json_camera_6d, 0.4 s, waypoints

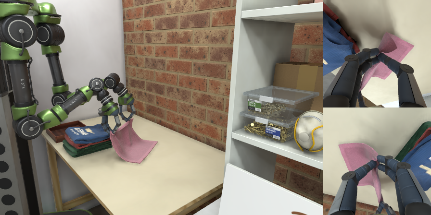R -254 119 1221, 0 96 27, -95 -9 30, 0, tips 0 -10 145, 12 7 146, -12 8 147. L -202 66 1392, 1 96 27, 100 -2 6, 0, tips 0 10 143, 12 -4 145, -12 0 146. Base. Camera 587, 0 -96 -27
{"right": {"position": [-0.254, 0.119, 1.221], "rotation": [-0.315, 0.260, -0.913, -0.949, -0.085, 0.303], "gripper": 0.000, "thumb": [0.000, -0.010, 0.145], "index": [0.012, 0.007, 0.146], "middle": [-0.012, 0.008, 0.147]}, "left": {"position": [-0.202, 0.066, 1.392], "rotation": [-0.063, -0.270, 0.961, 0.998, -0.023, 0.059], "gripper": 0.000, "thumb": [0.000, 0.010, 0.143], "index": [0.012, -0.004, 0.145], "middle": [-0.012, 0.000, 0.146]}, "base": [0.000, 0.000, 0.000]}

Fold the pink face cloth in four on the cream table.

{"right": {"position": [-0.247, 0.134, 1.229], "rotation": [-0.315, 0.259, -0.913, -0.949, -0.074, 0.306], "gripper": 0.000, "thumb": [0.000, 0.021, 0.125], "index": [0.012, -0.017, 0.133], "middle": [-0.012, -0.018, 0.132]}, "left": {"position": [-0.193, 0.082, 1.399], "rotation": [-0.063, -0.271, 0.961, 0.998, -0.023, 0.059], "gripper": 0.000, "thumb": [0.000, -0.017, 0.127], "index": [0.012, 0.017, 0.133], "middle": [-0.012, 0.022, 0.131]}, "base": [0.000, 0.000, 0.000]}
